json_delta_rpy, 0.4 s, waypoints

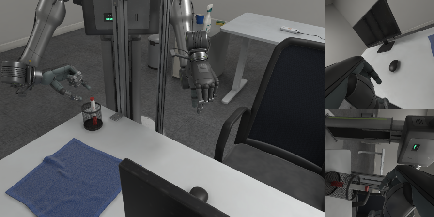R 494 -186 924, 29 80 -52, -91 40 11, 38, tips 18 17 148, 18 94 149, 7 52 88, -12 48 79, -25 47 71. L 668 229 940, 17 0 -98, -98 0 -17, 24, tips 18 -27 148, 18 -84 149, 7 -52 88, -12 -48 79, -25 -46 71. Camera 1438 -70 1482, -81 18 -56, 18 98 5

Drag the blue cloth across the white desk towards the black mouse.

{"right": {"position": {"x": 82.3, "y": 4.9, "z": -30.0}, "rotation": {"roll": -11.7, "pitch": 13.9, "yaw": -22.6}, "grip": 0.34, "thumb": {"thumb_x": 0.2, "thumb_y": -0.4, "thumb_z": 0.0}, "index": {"index_x": 0.0, "index_y": 0.2, "index_z": 0.0}, "middle": {"middle_x": -0.1, "middle_y": -0.5, "middle_z": 0.1}, "ring": {"ring_x": -0.1, "ring_y": 0.0, "ring_z": 0.0}, "little": {"little_x": -0.4, "little_y": 0.2, "little_z": -0.2}}, "left": {"position": {"x": 0.2, "y": 0.2, "z": -0.3}, "thumb": {"thumb_x": 0.0, "thumb_y": -0.5, "thumb_z": -0.5}, "index": {"index_x": 0.4, "index_y": -0.1, "index_z": 0.1}, "middle": {"middle_x": 0.2, "middle_y": -0.3, "middle_z": -0.2}, "ring": {"ring_x": -0.1, "ring_y": 0.5, "ring_z": -0.3}, "little": {"little_x": 0.3, "little_y": 0.0, "little_z": 0.1}}}
